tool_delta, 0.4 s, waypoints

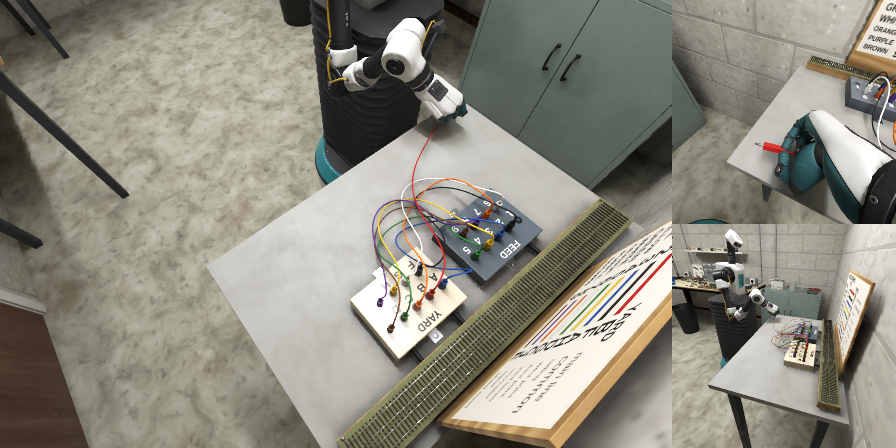R 267 664 684, 35 88 32, 68 0 -73, 0, tips 17 38 106, 19 54 108, 6 44 63, -10 41 57, -22 41 51. Base. Camera 694, -4 88 47, 100 5 0

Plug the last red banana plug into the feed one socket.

R501504495500497499500t501505498i501496498m500501500r500501499l500501500 B500500500
